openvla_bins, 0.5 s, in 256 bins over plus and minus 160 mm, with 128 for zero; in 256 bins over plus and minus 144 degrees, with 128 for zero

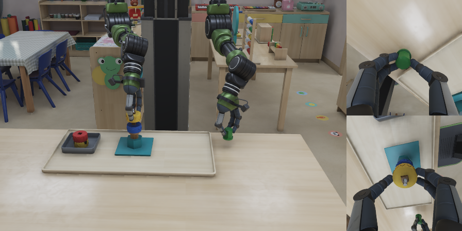R -143 -9 1269, 0 90 43, 14 -42 90, 46, tips 0 -31 145, 12 31 147, -12 32 146. L 200 54 1310, 5 89 46, -76 33 -56, 20, tips 0 19 145, 12 -21 146, -12 -17 146. Base. Camera 671, 1 -91 -42

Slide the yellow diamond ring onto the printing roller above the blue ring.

129 136 131 128 128 128 62 128 128 128 128 128 128 128 128 128 128 128 128 128 128 128 11 128 128 128 128 128 128 128 128 128 128 128 128
